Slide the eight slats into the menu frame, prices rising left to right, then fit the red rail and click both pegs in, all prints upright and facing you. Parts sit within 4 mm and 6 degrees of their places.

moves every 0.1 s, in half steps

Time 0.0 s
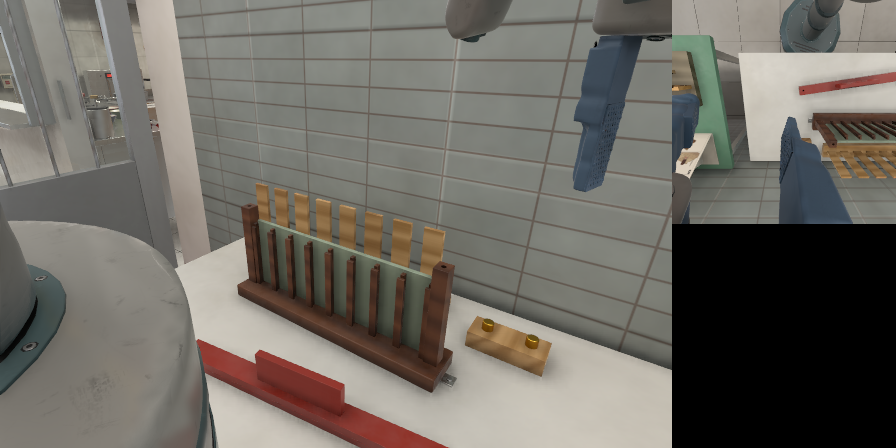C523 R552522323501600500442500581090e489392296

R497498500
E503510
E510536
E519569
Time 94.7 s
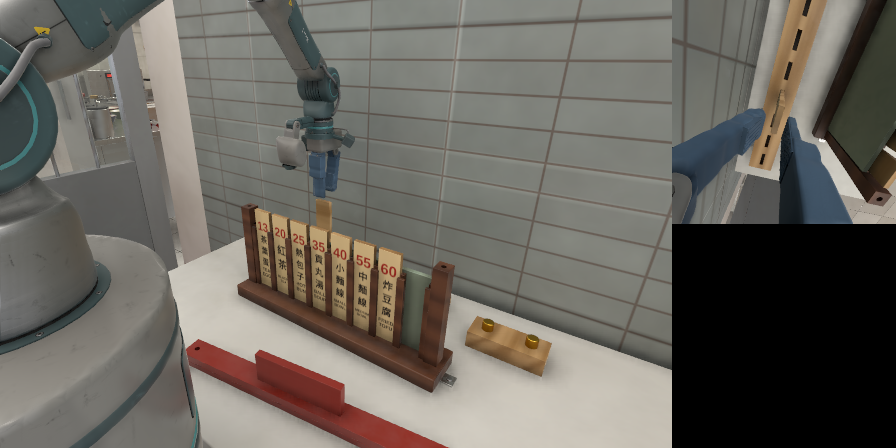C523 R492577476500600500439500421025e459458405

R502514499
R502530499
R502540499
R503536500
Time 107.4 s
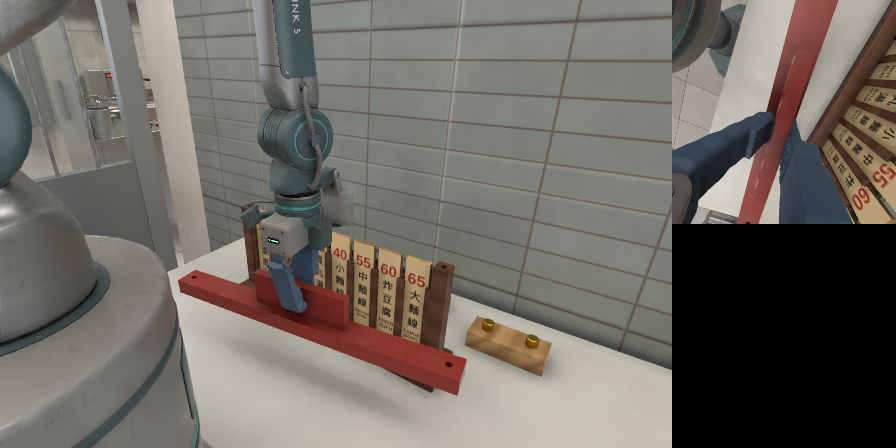C523 R487583374501600501549499587013e473429363

R509388532502496499500
R510390538502488499500
R511396546500476500500
R513416561500454500500
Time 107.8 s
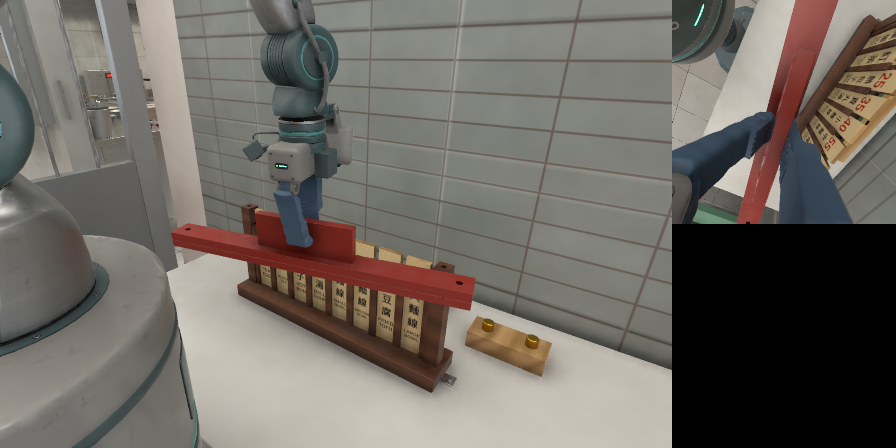C523 R489563382501600501540499592013e455415353

R515440570500434500500
R516470568500424500500
R515488560500422502500
R511498550502422502500
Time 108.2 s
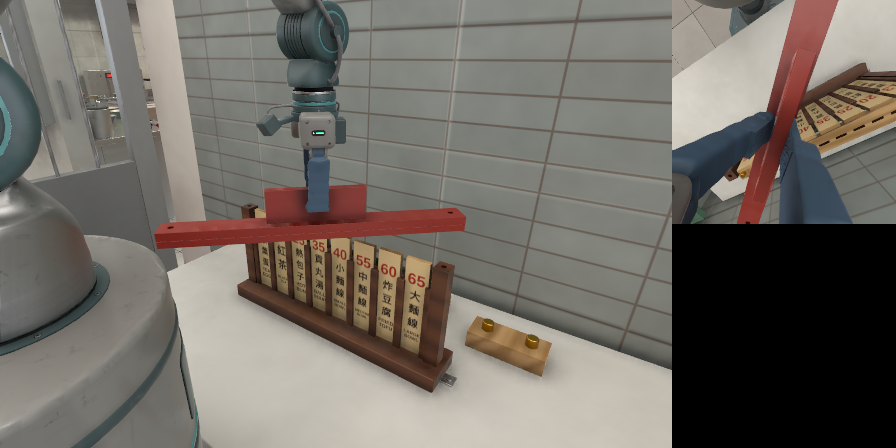C523 R493556397500600500481500598013e453415355

R509496541502422500500
R505496535500422500500
R504496530500420500500
R504498524500422500500
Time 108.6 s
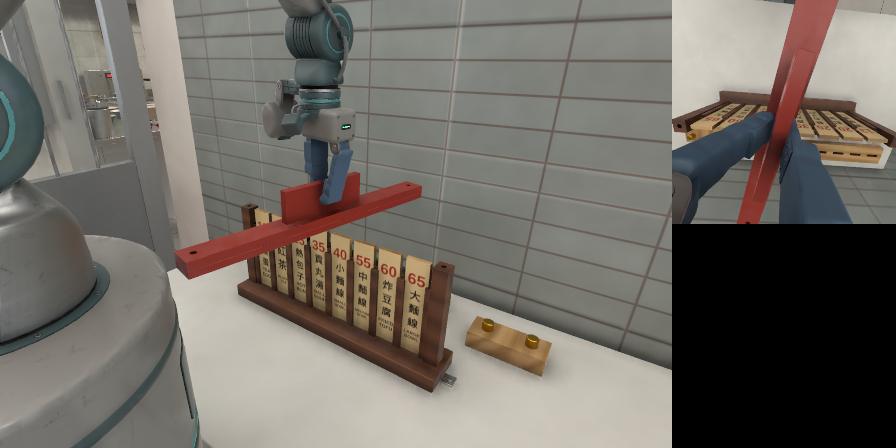C523 R494556405500600500429500571013e454417360

R504498520503424500500
R504496517503424500500
R504496517500422500500
R504496518500422500500
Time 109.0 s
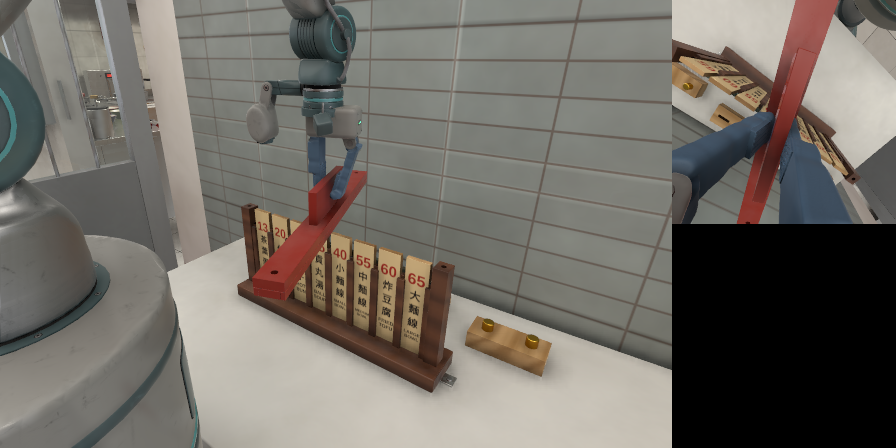C523 R495556409499600500402499521013e455419362

R503496518500422500500
R504496518500422500500
R504496516500420498500
R503496517500420498500
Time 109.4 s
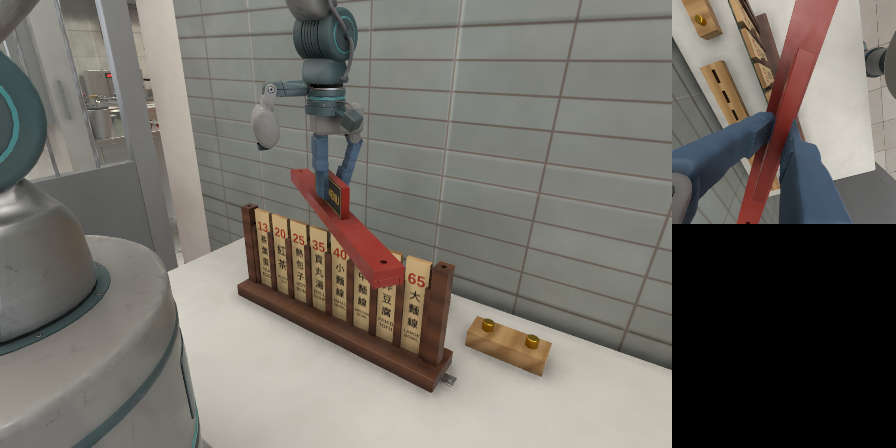C523 R496556413500600500407500463013e456420365

R503498516500422500500
R504508515500430500500
R503518514503440499500
R502524507501462499500
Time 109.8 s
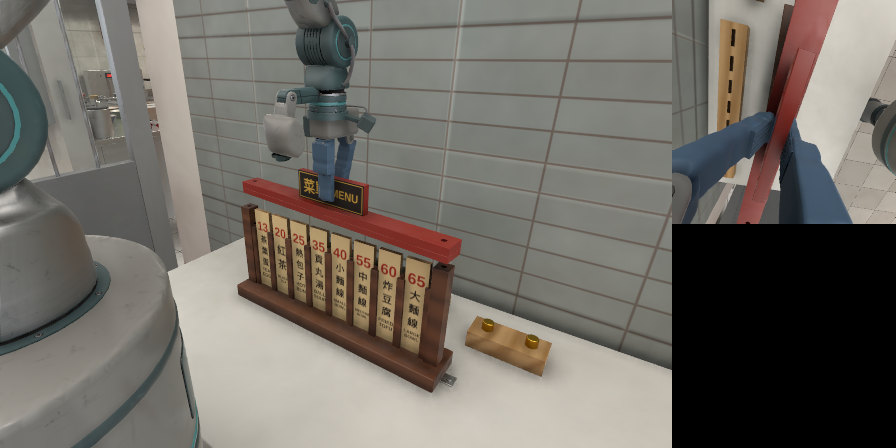C523 R497559417500600500436500423013e457422368

R500522500500484500500
R499514498
R498506497
hold
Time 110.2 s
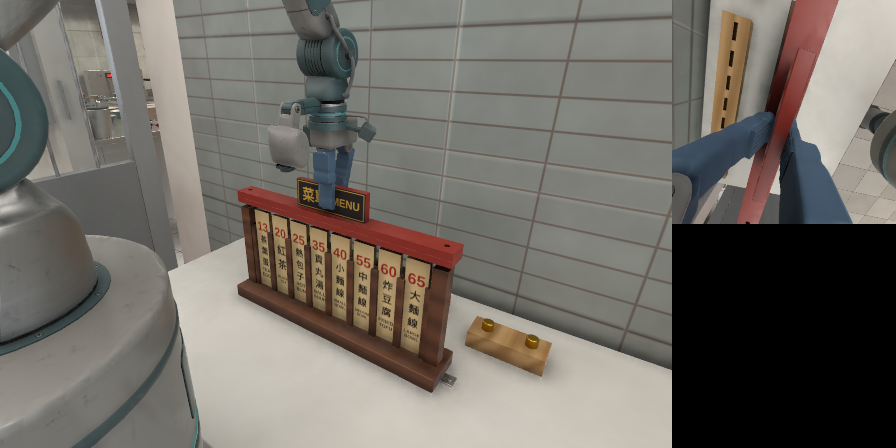C523 R497562417500600500438500421013e459424370

R500496497
R500496497502498499500
hold
hold
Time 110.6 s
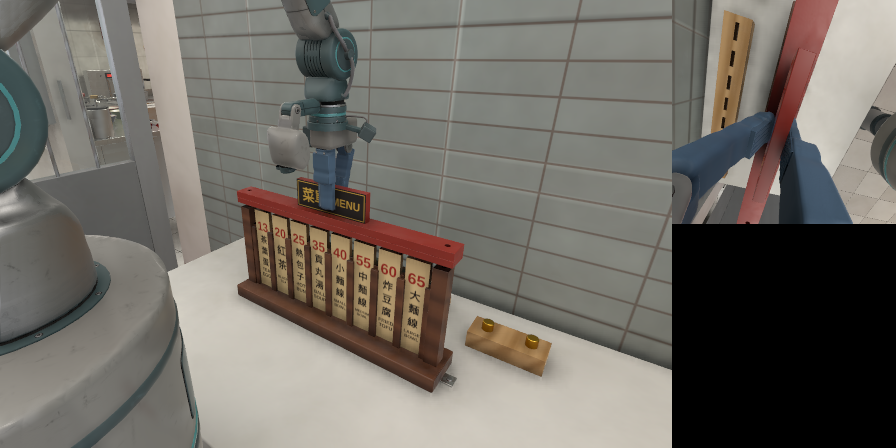C523 R497562417500600500439501421013e459424370

hold
R499496498
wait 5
R498498497498498501500
R494502495497498502500
R495508496
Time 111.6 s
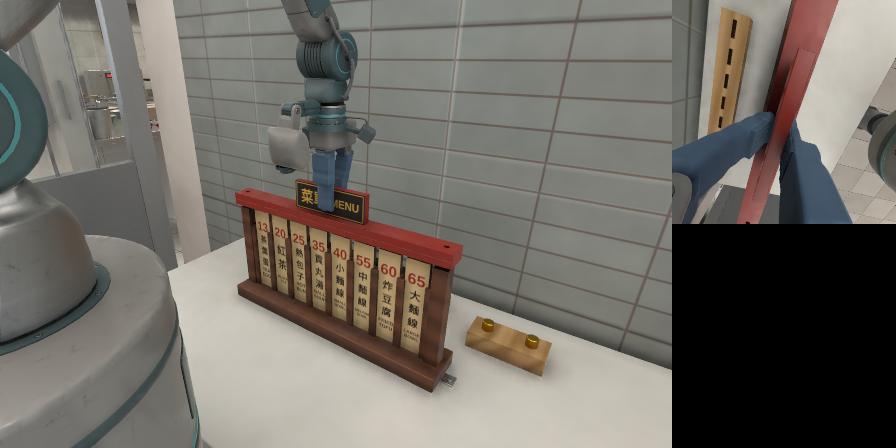C523 R496563416499600499440499420013e459425371

R498510497
R499514498
R499516498
R499516496
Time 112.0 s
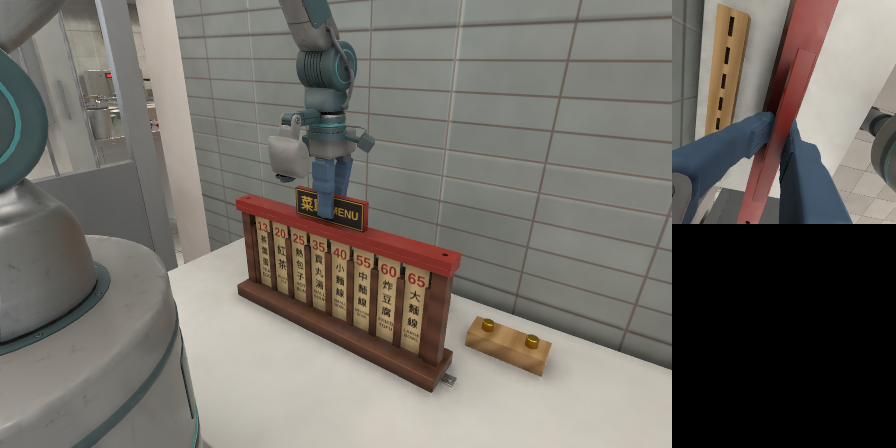C523 R496567417499600499439499420013e461427373

R499512496
R498506497
hold
hold
R499504498498500501517
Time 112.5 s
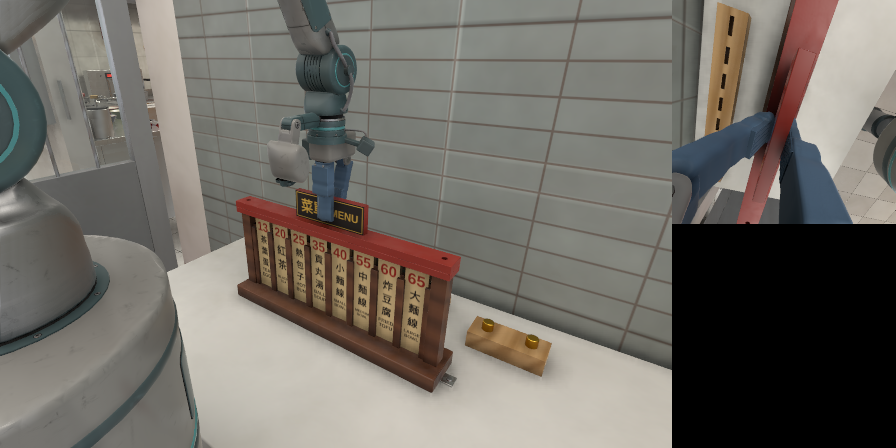C523 R496568416500600500439499420013e461427373

hold
hold
hold
hold
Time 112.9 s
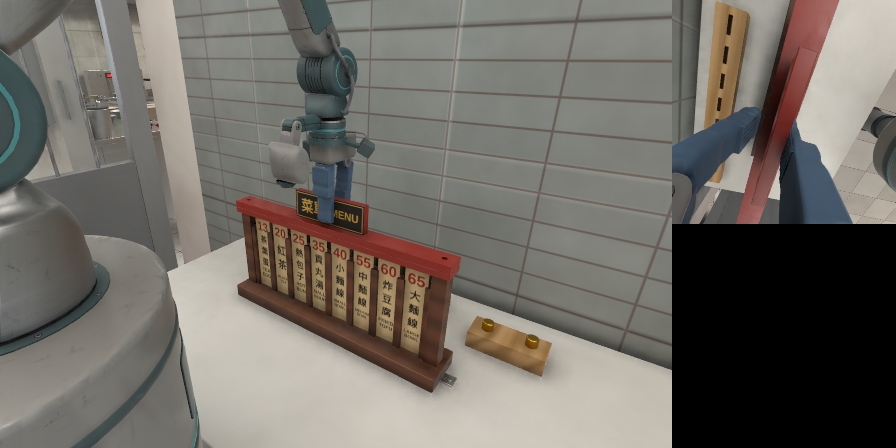C523 R496569417499600499439499420030e462428374

hold
R498496494
R497496492
R495488494
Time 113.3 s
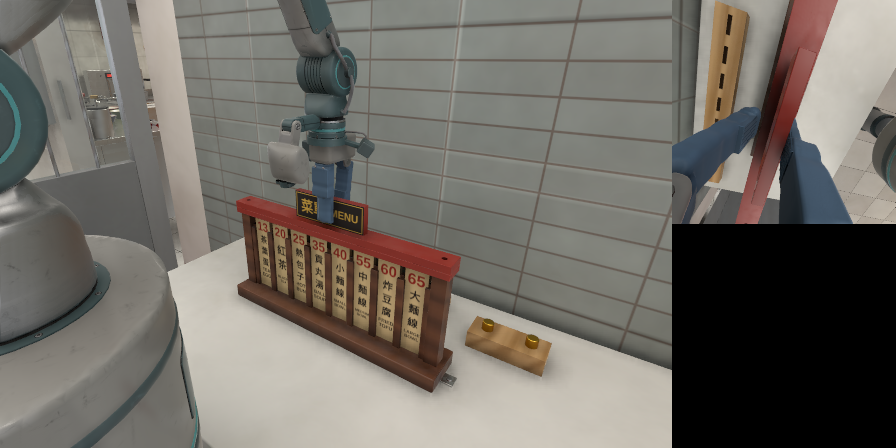C523 R496569416499600499439499420030e462428374

R496478495
R498456497500500500505
R500430497
R511416484500500500508
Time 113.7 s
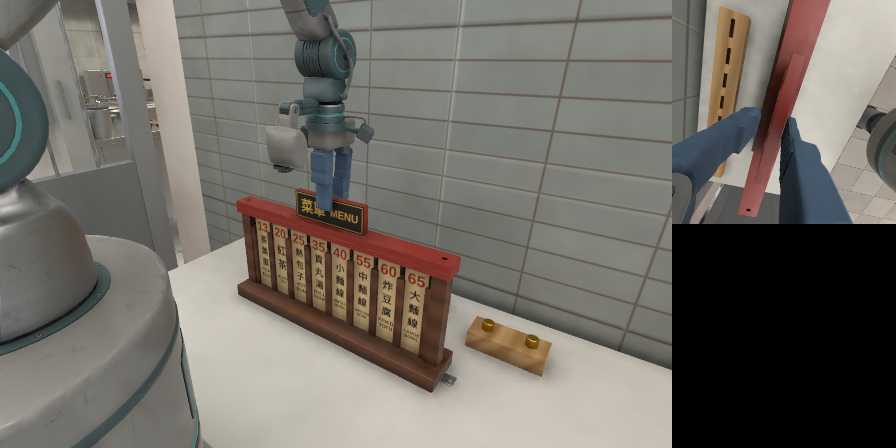C523 R495562416499600499439499420030e458423369

R531422461
R555442440
R572466430
R583494434
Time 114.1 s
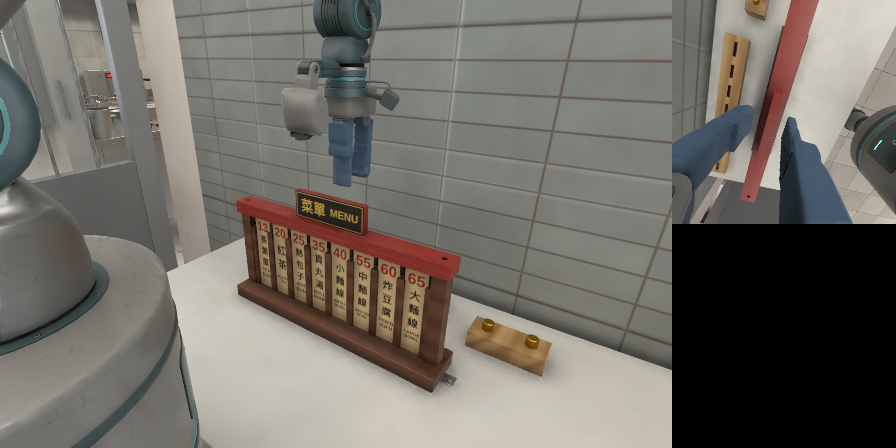C523 R503548407499600499439499420038e457418359

R590518447
R594538459
R593550470
R591558478500500497500
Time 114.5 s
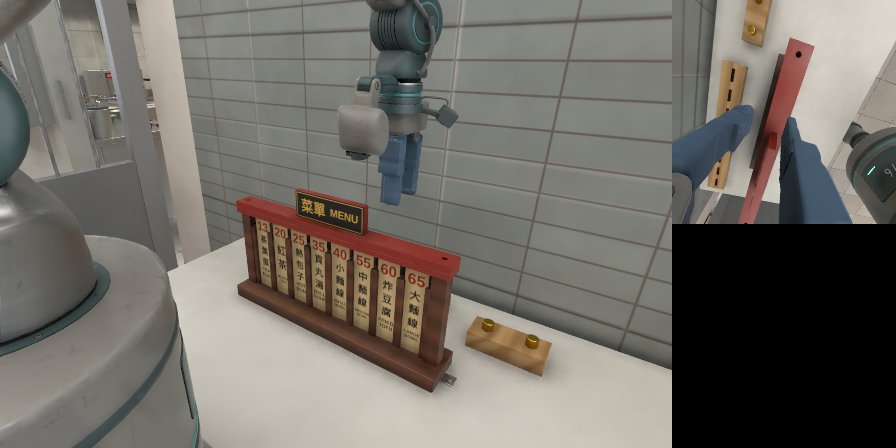C523 R525554396498600499439498420038e470424358

R589562482
R589564485
R589564485
R590564487
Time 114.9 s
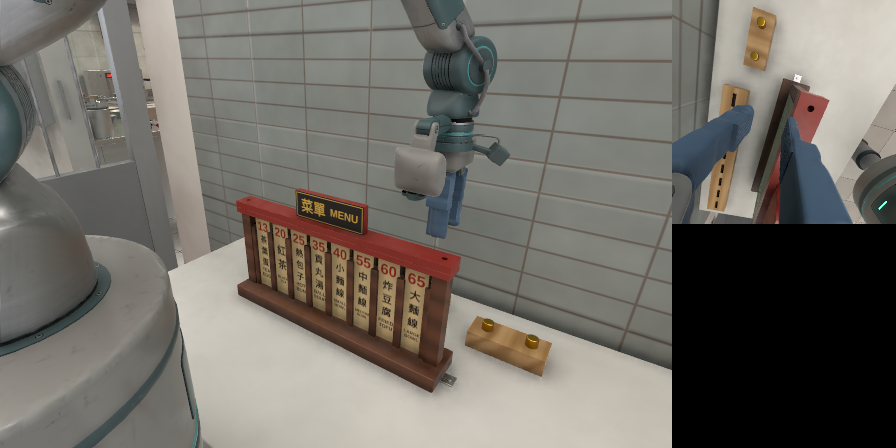C523 R544567393498600499439498420038e486437360

R590564487
R588564486
R589564485
R589566488
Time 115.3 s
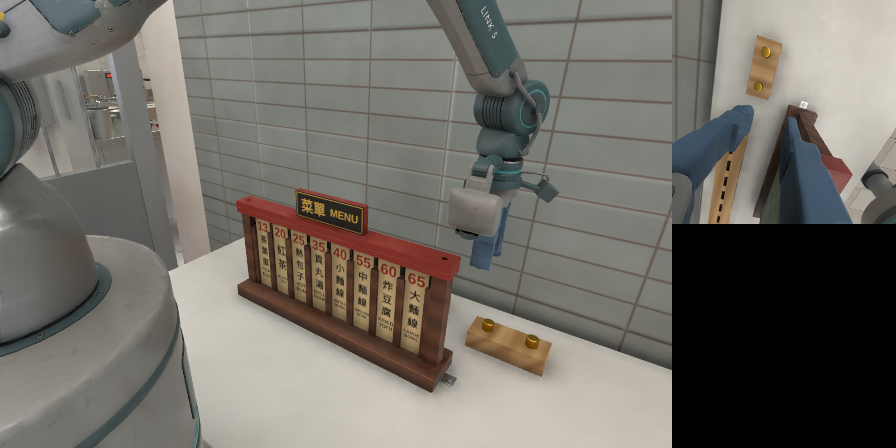C523 R564580390499600499440498420038e500453361

R586568487
R580574489502500496500
R573580490
R558586491
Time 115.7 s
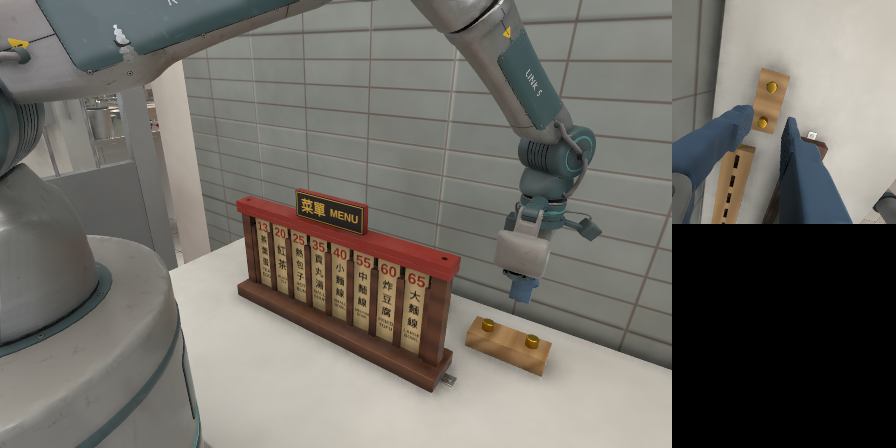C523 R581596388499600500440499420038e511474360

R542588493
R523574497
R508548501
R500524503
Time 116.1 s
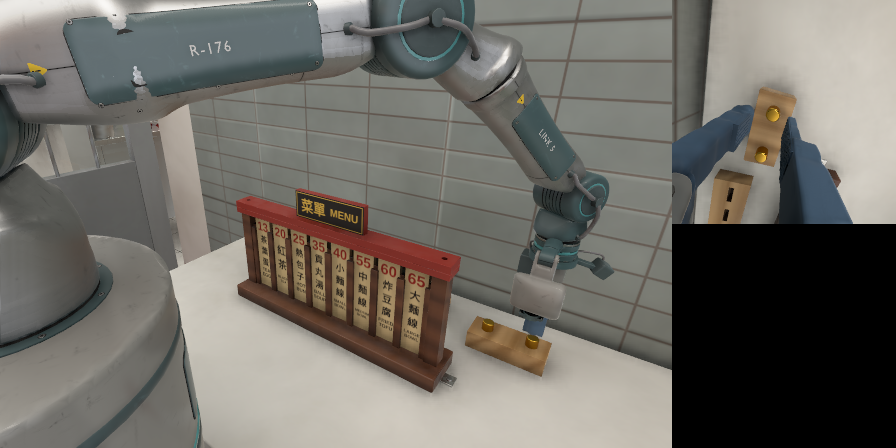C523 R588611386499600500439499420038e516491359

R496512501
R497506500
hold
R498498501
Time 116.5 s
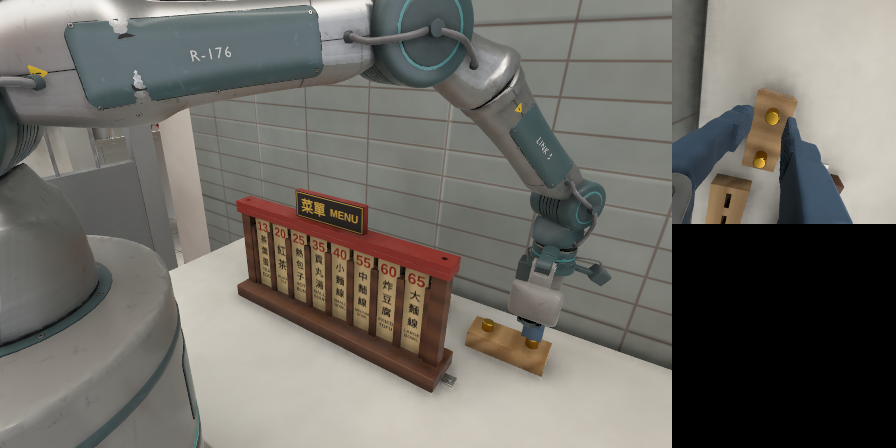C523 R588613386500600500439500420038e516492359

hold
hold
hold
R498504501
R500512503
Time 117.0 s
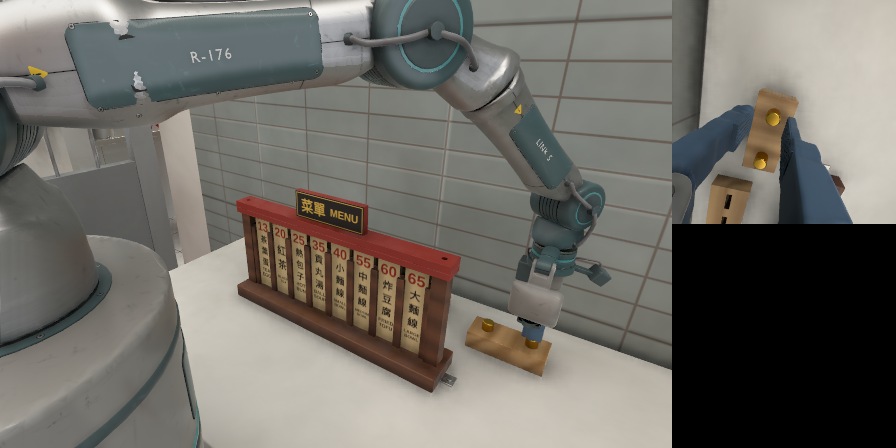C523 R588613387500600500439500420038e516493359

R499524506
R499532506
R501528504500500500500
R501518504
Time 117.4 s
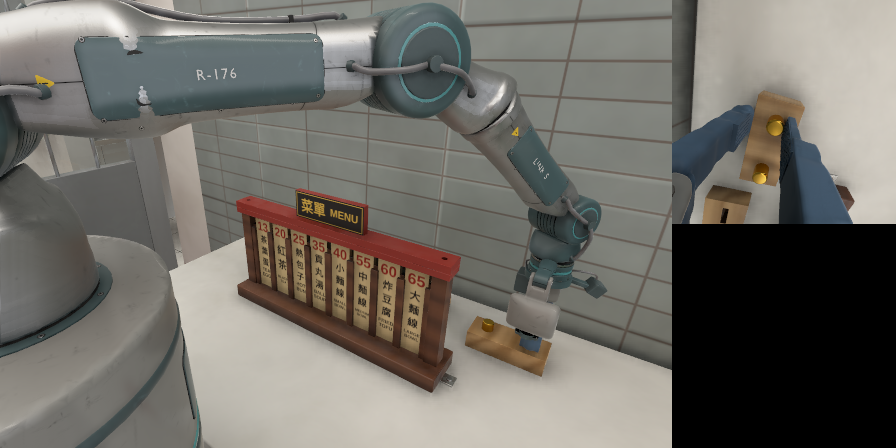C523 R589619388500600500439500420038e516500360

hold
hold
hold
R497498500500500500462
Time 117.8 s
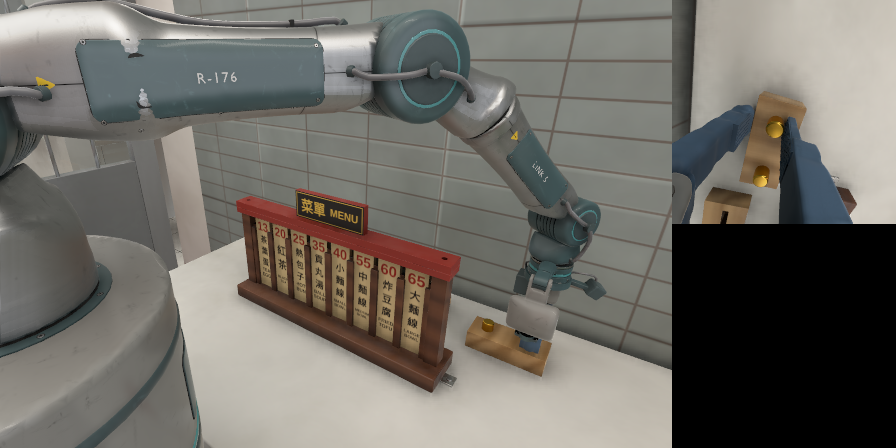C523 R589620388500600500439500420038e517501360

hold
hold
hold
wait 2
R497494500
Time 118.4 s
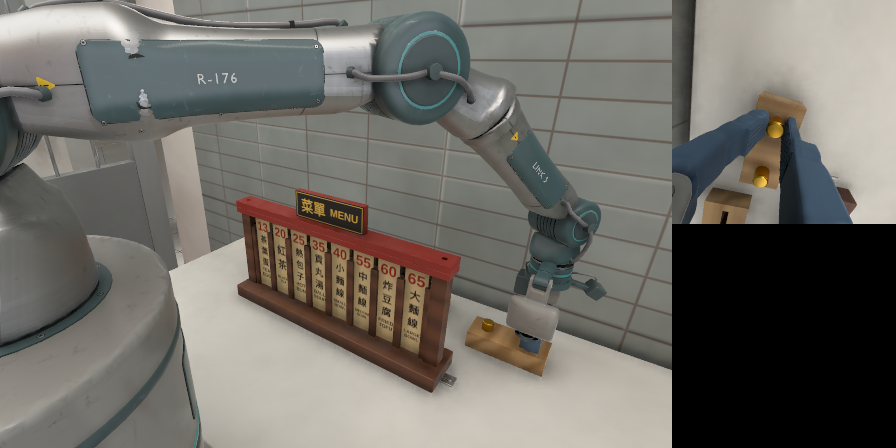C523 R589621388500600500439500420020e517501360

R497482500
R497466500
R496438501
R488416501
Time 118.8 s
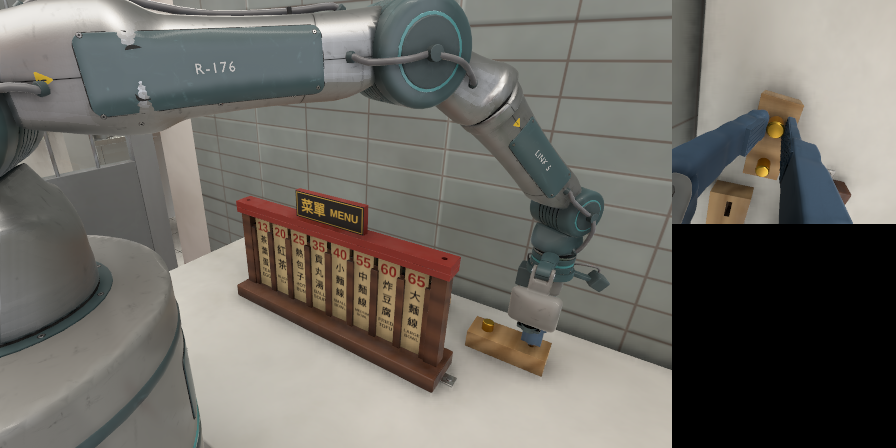C523 R589616388500600500439500420020e516495360

R470400497
R450400493
R436402491
R430404491
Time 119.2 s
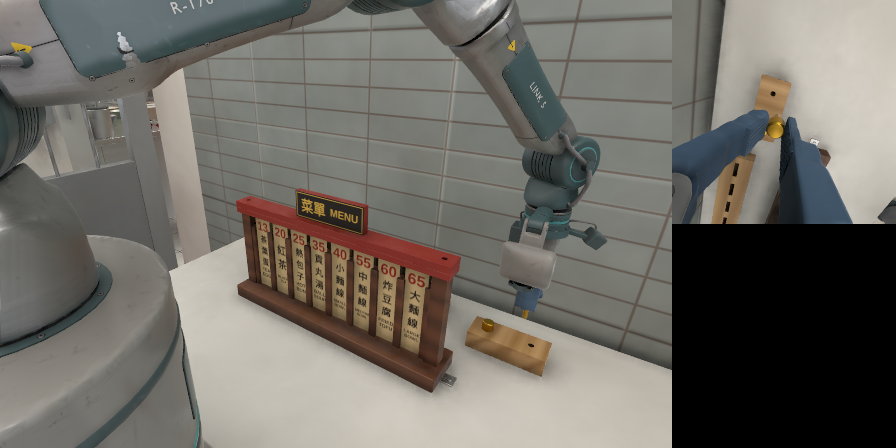C523 R580594387501600500439501420020e510471359

R430406491
R430406491
R429406489
R427406490
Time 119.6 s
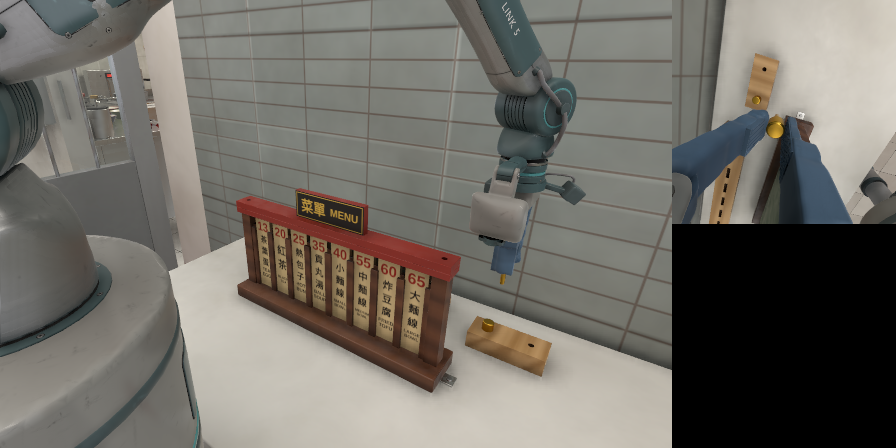C523 R566575385501600500439501420020e499449356

R426408491
R424414490
R423424488
R426438489
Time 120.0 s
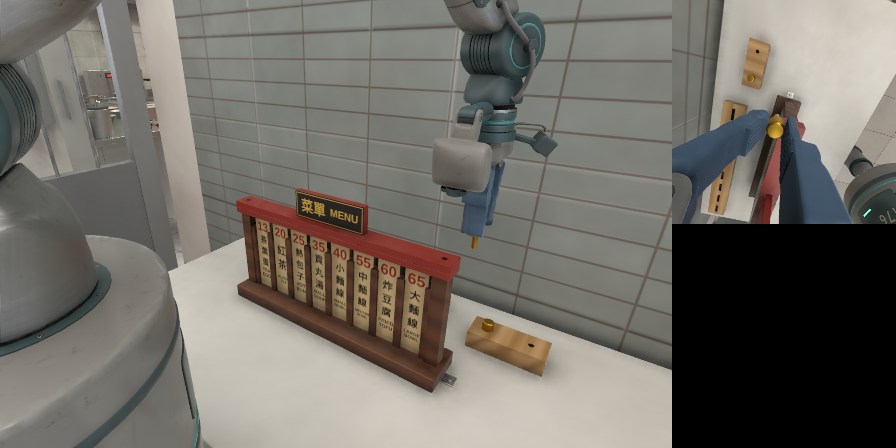C523 R550558382501600500439501420020e484432352

R444462492
R465482497
R482494499
R489496498
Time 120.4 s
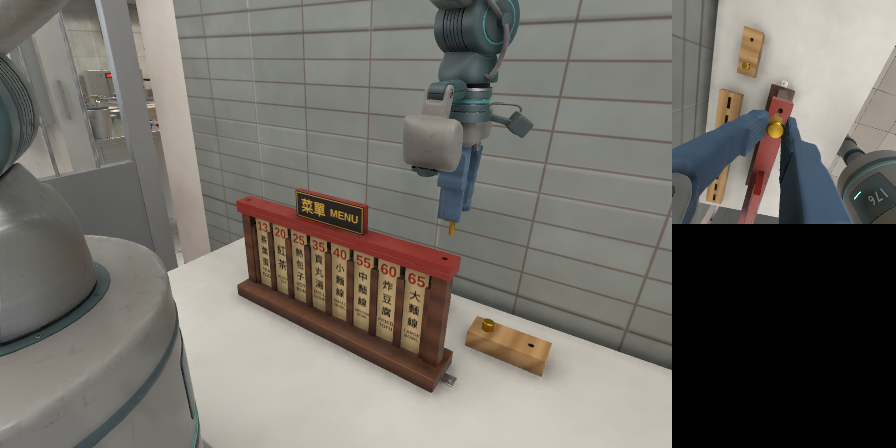C523 R542553381500600500439500420020e478427351

hold
hold
hold
R496510498
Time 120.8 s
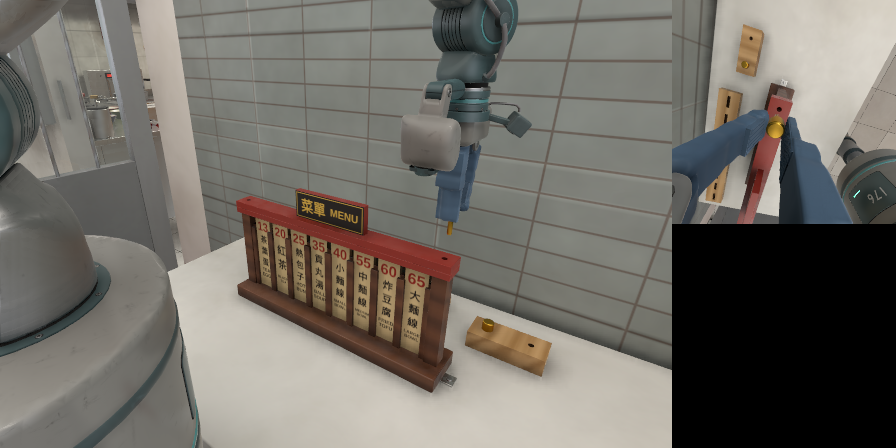C523 R541553381500600500439500420020e478426351

R493524498
R492540496
R493546498
R495540496
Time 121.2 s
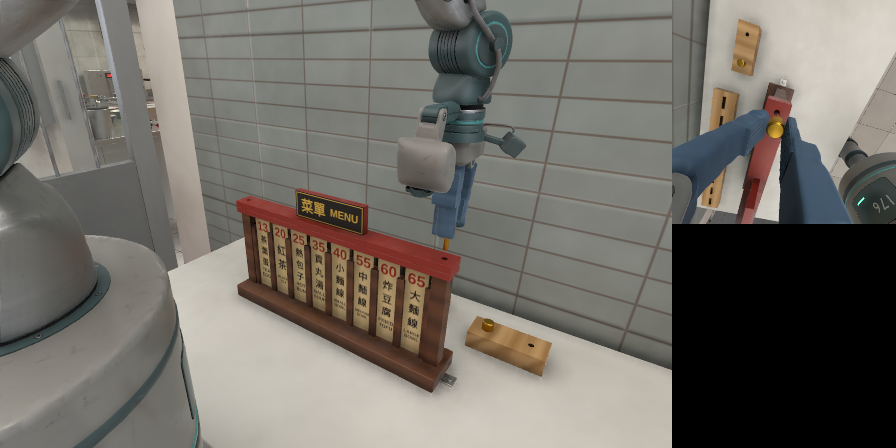C523 R541561381499600500439499420020e481429352

R496524498
R497510500
hold
R497498500
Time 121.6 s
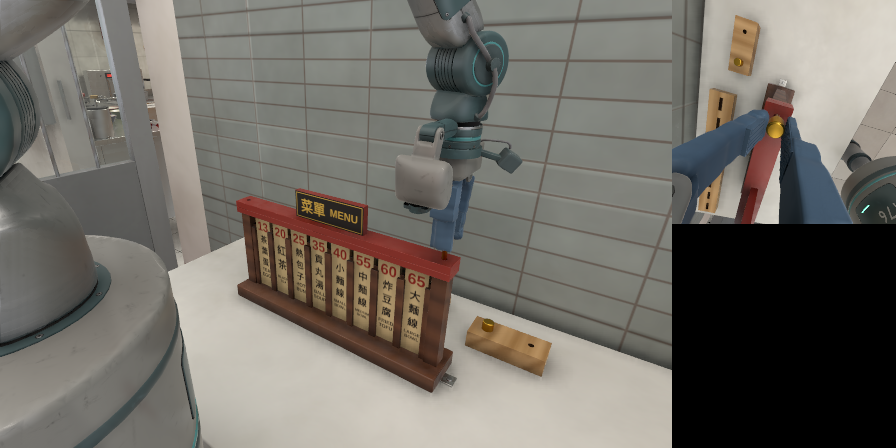C523 R540565381500600500439500420020e483431353

hold
hold
R500500500498500501500
R500506500495500504500
R498512501495500504500
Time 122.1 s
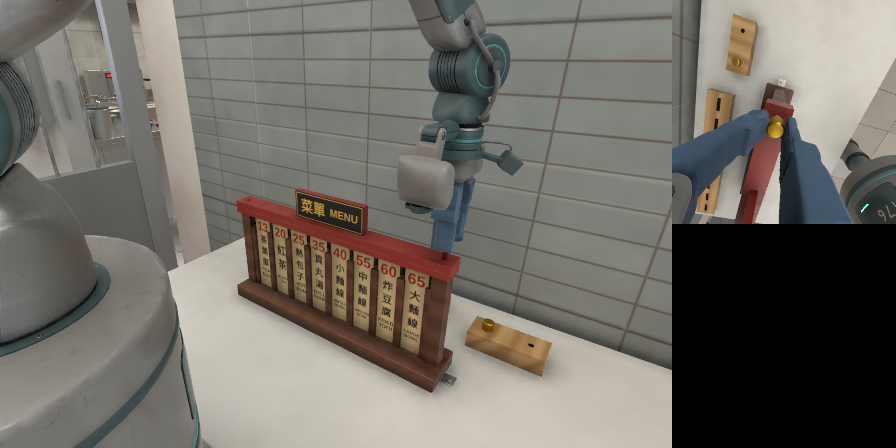C523 R541566381498600498439497421021e484432354

R497518500495500504500
R497522500
R497524500
R497524500
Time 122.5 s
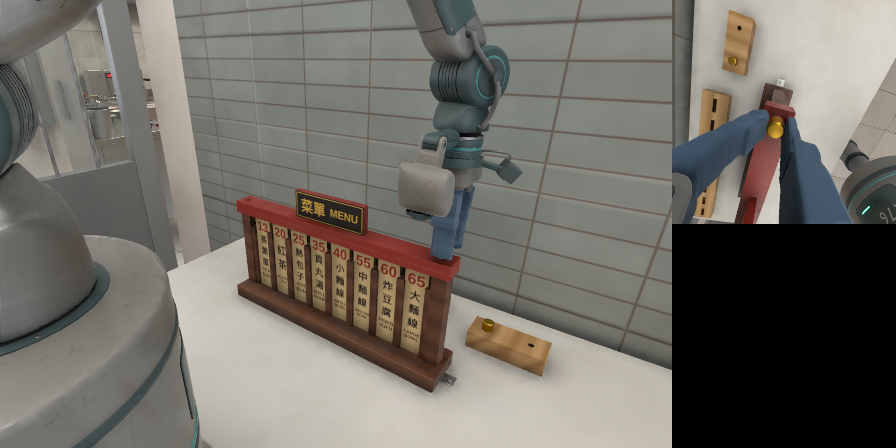C523 R541569381497600497439496421020e486434355

R496526498
hold
R496510498
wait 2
R497502500
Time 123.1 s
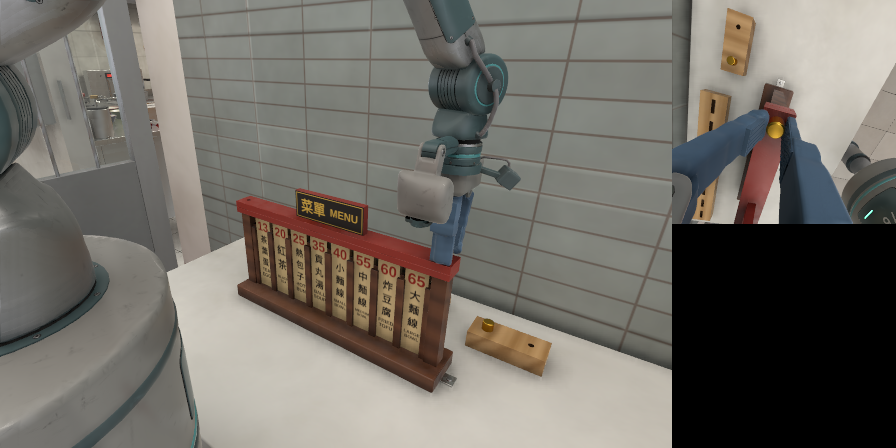C523 R541571381497600497439496421020e487436356

R497496500
R497494500
hold
hold
R496494498500500500517
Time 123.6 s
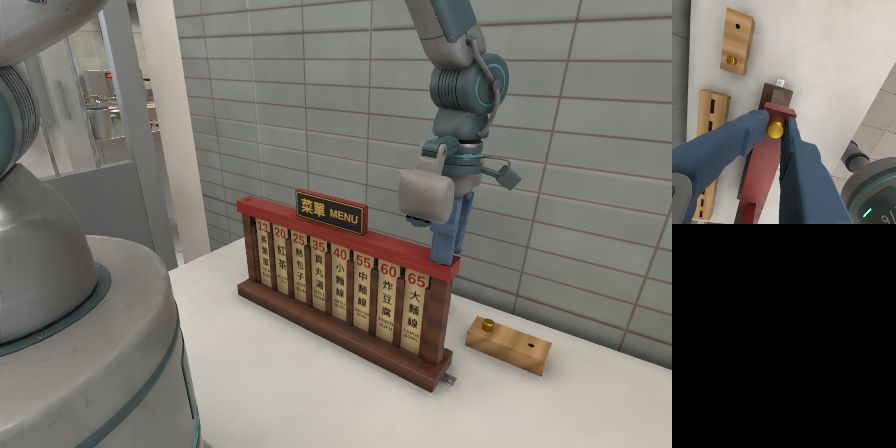C523 R541571381497600496439495421021e487435356

hold
hold
hold
R497498500
R495496496
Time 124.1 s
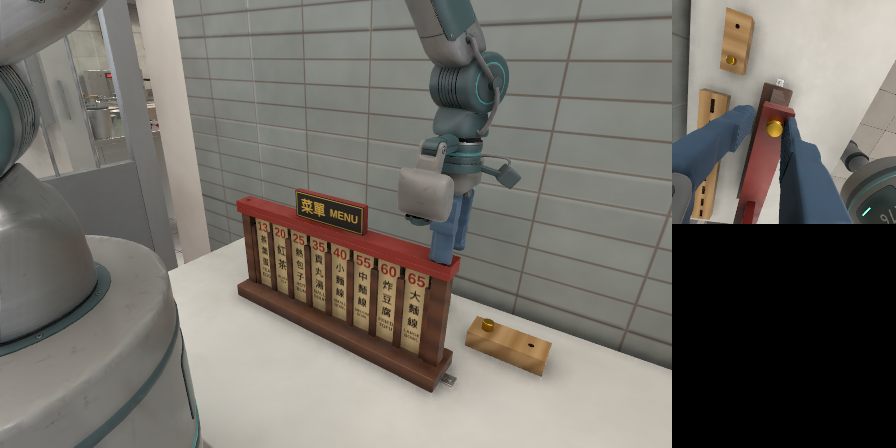C523 R541570381497600496439495421038e487435355

R495488496
R496478498
R503460500
R510440503
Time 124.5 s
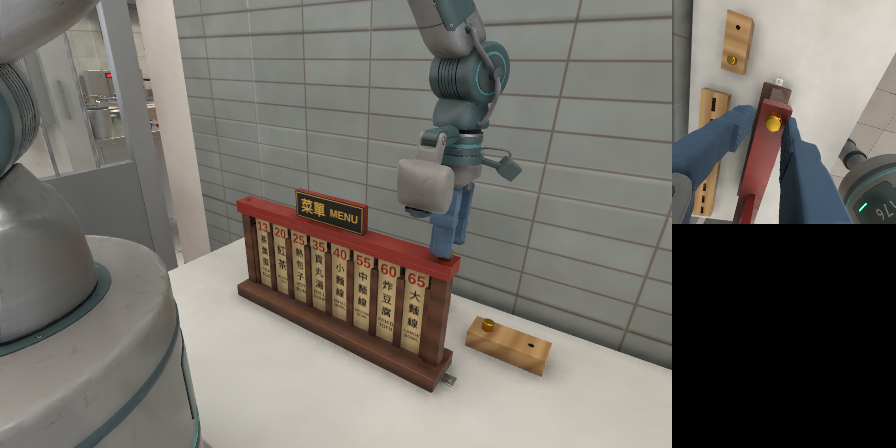C523 R540568380497600496439495421038e484433354

R534444515500496500500
R564472531502488499500
R581516542502484499500
R575554540502484499500
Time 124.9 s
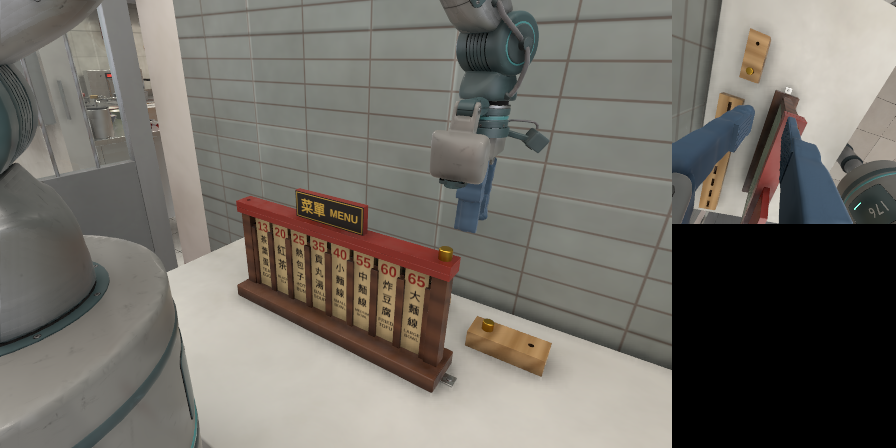C523 R552560386497600497445496417038e488437356

R555580533502484499500
R540592527502484496500
R533598520502484496500
R528602519503484496500
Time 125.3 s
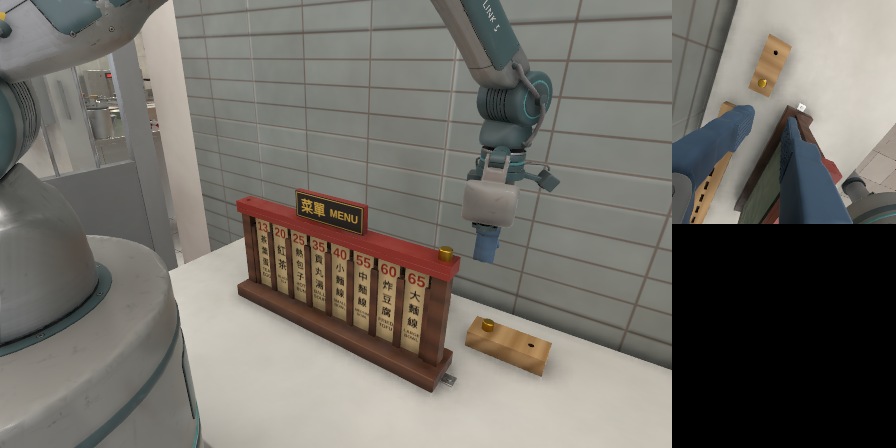C523 R563579392498600497455497411038e499453362

R527604518503486496500
R526604519503486496500
R525598517503486497500
R524590516503486497500
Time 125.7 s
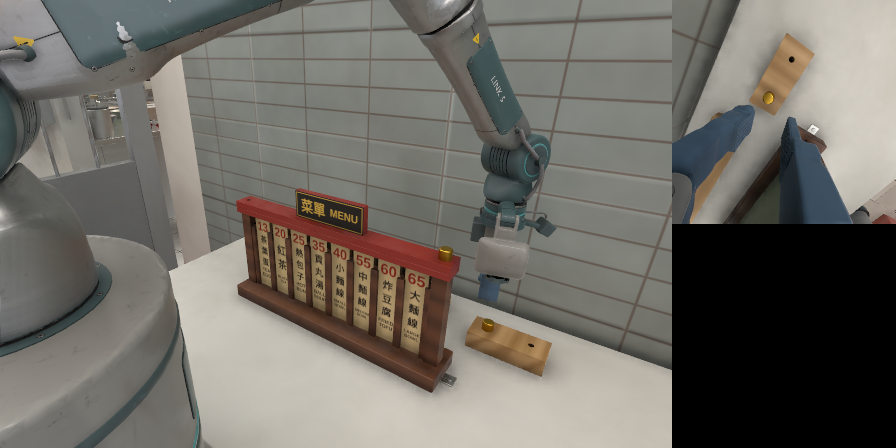C523 R569600396499600498465498407038e507472366

R518570513503490497500
R510546509501494497500
R504522505501496497500
R501510502
